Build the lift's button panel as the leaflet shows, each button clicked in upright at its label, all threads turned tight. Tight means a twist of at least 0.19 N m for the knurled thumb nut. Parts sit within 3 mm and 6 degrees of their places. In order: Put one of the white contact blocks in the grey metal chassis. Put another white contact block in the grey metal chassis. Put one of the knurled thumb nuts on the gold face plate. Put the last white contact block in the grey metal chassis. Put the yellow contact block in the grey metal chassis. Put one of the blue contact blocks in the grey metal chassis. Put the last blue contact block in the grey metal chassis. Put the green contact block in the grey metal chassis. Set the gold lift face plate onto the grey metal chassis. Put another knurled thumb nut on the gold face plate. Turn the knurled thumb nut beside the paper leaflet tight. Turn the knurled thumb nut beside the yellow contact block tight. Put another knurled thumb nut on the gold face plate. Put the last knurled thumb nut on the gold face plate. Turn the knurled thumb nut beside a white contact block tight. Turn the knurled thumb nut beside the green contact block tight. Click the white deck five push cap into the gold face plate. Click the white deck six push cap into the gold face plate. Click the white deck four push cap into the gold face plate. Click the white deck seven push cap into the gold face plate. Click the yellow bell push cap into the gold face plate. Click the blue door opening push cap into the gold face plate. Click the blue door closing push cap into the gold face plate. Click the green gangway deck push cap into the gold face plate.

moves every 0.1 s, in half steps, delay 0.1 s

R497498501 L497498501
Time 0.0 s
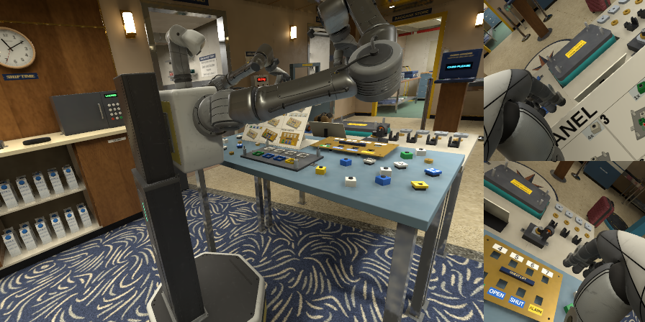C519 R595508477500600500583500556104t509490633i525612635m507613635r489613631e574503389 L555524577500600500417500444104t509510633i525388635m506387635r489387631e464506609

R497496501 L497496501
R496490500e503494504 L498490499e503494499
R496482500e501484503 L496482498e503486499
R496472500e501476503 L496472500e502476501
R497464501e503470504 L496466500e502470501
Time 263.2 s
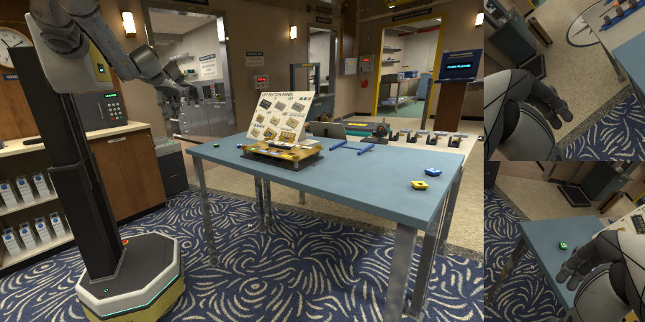C519 R423528490500600500530500595043t514521634i526581635m507581635r489544571e402429394 L419527635500600501436500424045t514480634i526419636m507419635r489456571e337478677

B487569444
B486572441
B486573440
B486574439
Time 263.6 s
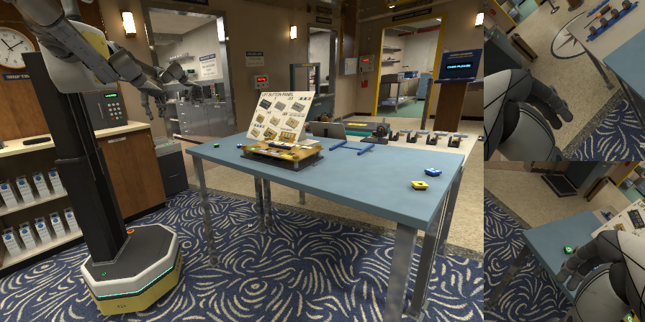C519 R404527499500600500545500589043t514521634i526581635m507581635r489544571e369429408 L424527644500600500424500435045t514480634i526419636m507419635r489456571e350478697

B486575439
B486574439
B486572441
B486570443
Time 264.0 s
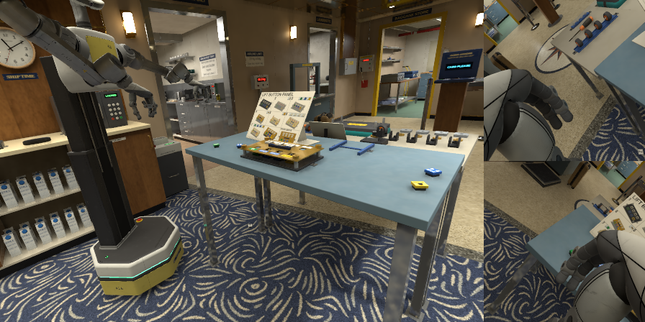C519 R387527513500600500560500580043t514521634i526581635m507581635r489544571e336429428 L431527652500600500414500449045t514480634i526419636m507419635r489456571e367478717

B487566447
B488561450
B488557453
B489551458
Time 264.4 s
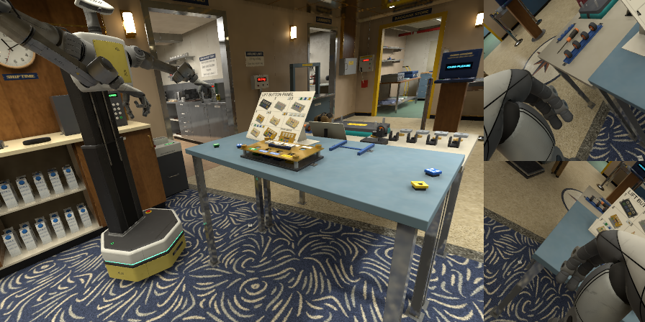C519 R372527529500600500572500569043t514521634i526581635m507581635r489544571e305429457 L439527659500600500407500464045t514480634i526419636m507419635r489456571e390478735

B490546463
B492539468
B493532473
B495524480
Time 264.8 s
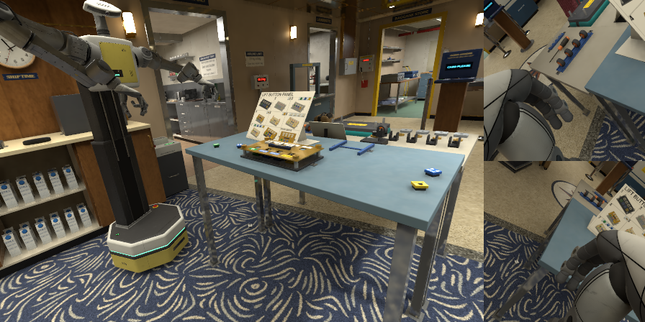C519 R365527539500600500579500562043t514521634i526581635m507581635r489544571e292429474 L444527662500600500404500473045t514480634i526419636m507419635r489456571e403478742

B496516487
B498508493
hold
hold
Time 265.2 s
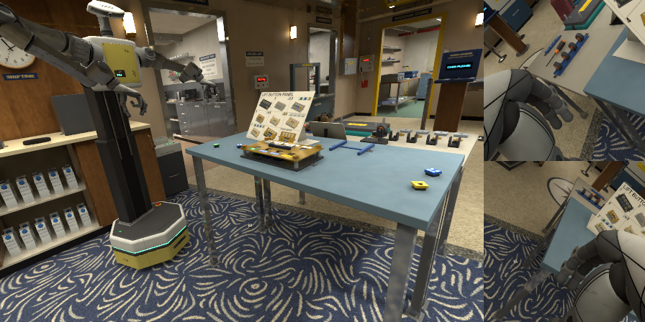C519 R363527542500600500580500560043t514521634i526581635m507581635r489544571e288429478 L446527662500600500403500476045t514480634i526419636m507419635r489456571e406478744

hold
hold
hold
hold
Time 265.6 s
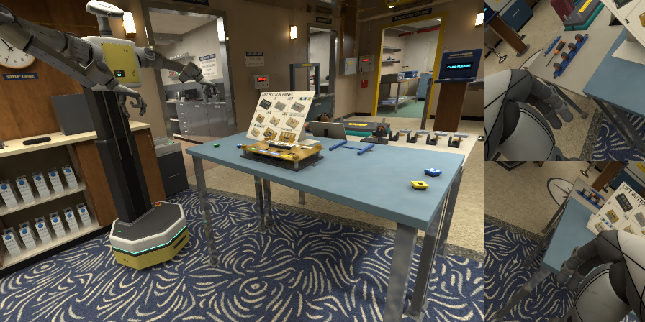C519 R363527541500600500580500560043t514521634i526581635m507581635r489544571e288429478 L445527661500600500403500476045t514480634i526419636m507419635r489456571e406478744

R498500501 L498500501
R498506501e504506500 L497504499e501508497
R498512501e504514500 L497512499e502514499
R498520501e503522501 L498520501e502522499
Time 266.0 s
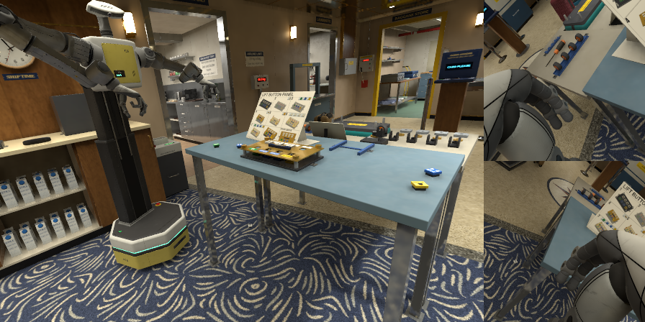C519 R363528541500600500580500560043t514521634i526581635m507581635r489544571e288429478 L445528662500600500403500476045t514480634i526419636m507419635r489456571e406478744

R498526501e503528501 L499526503e502528499
R498532501e503534501 L498532501e502536499
R498538501e503540501 L498538501e501542497
R498544501e504546500 L498544501e501546497
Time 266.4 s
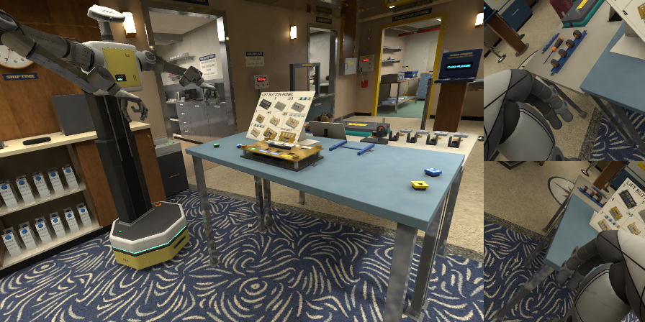C519 R363535541500600500580500560043t514521634i526581635m507581635r489544571e288435478 L445534662500600500403500476045t514480634i526419636m507419635r489456571e406484744

R497550502e506550499 L498550501e499550498
R497554502e508554498 L498554501e499550498
R498548501e506548499 L498546501e501546497
R498544501e504546500 L497544502e501544497
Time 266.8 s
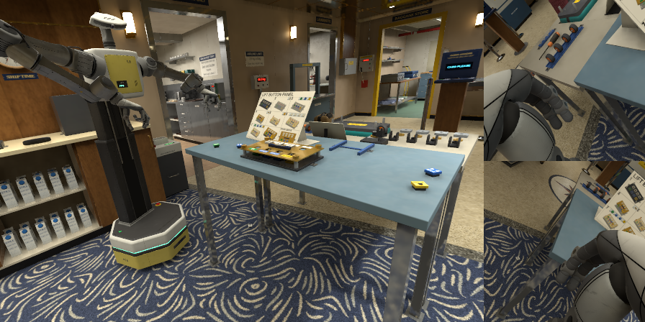C519 R363545541500600500580500560043t514521634i526581635m507581635r489544571e289445478 L446545662500600500403500476045t514480634i526419636m507419635r489456571e406493743

R498538501e503540501 L497538502e502542499
R498542501e503544501 L497542502e502544499
R498544501e503546501 L498542501e501548497
R498546501e504546500 L498546501e501548497
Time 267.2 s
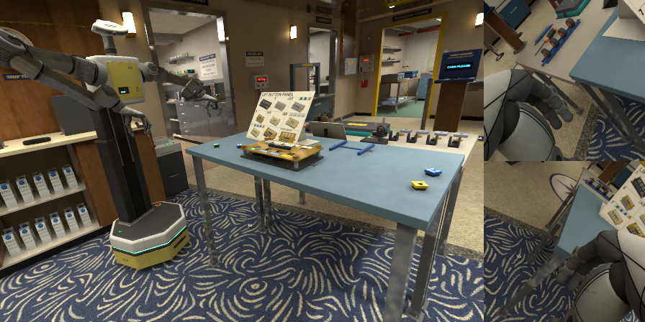C519 R363554541500600500580500560043t514521634i526581635m507581635r489544571e289454478 L445554662500600500403500476045t514480634i526419636m507419635r489456571e406502744

R498544501e504544500 L498544501e501546497
R498542501e503544501 L498542501e502544499
R498542501e503544501 L498542501e501546497
R498542501e503544501 L498542501e501546497
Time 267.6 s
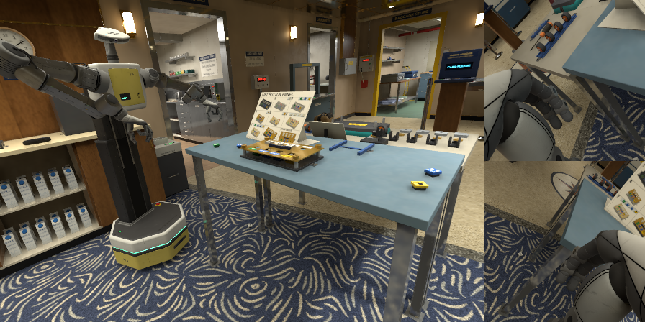C519 R363563541500600500580500560043t514521634i526581635m507581635r489544571e289463478 L445563662500600500403500476045t514480634i526419636m507419635r489456571e405512744

R498542501e503544501 L498542501e501544497
R498540501e503542501 L498540501e502542499
R498544501e504544500 L498542501e502544499
R497544502e503544501 L498542501e502546499
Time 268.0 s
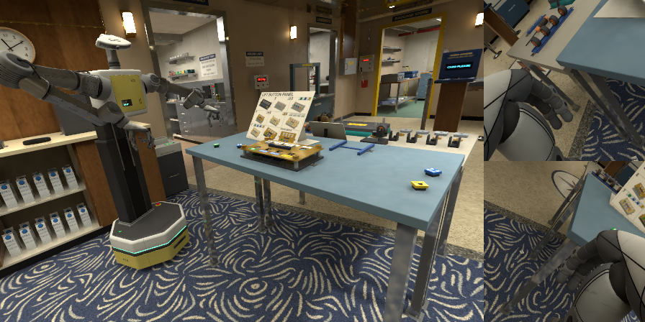C519 R363574541500600500580500560043t514521634i526581635m507581635r489544571e289474478 L445573662500600500403500476045t514480634i526419636m507419635r489456571e406523744

R498546501e503546501 L498546501e501548497
R498546501e503548501 L498548501e501550497
R498544501e503546501 L498544501e501548497
R498546501e503548501 L498544501e501546497
